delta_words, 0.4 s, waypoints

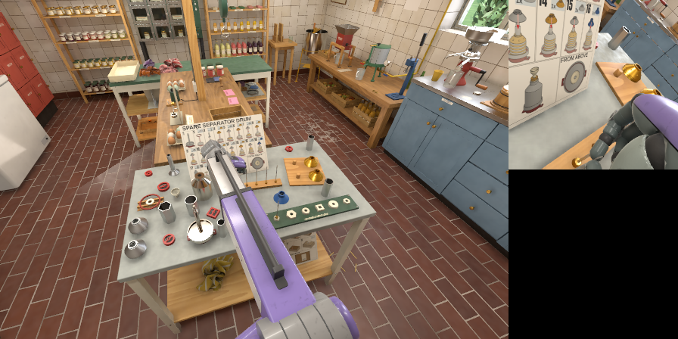R -84 728 774, 0 100 0, 82 0 57, 0, tips 18 39 103, 20 54 103, 6 35 85, -8 31 76, -18 32 68. Base. Camera 833, 0 67 74, 100 0 0

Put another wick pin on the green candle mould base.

R up 6t501504498i501497498m500497493r500498493l502498493
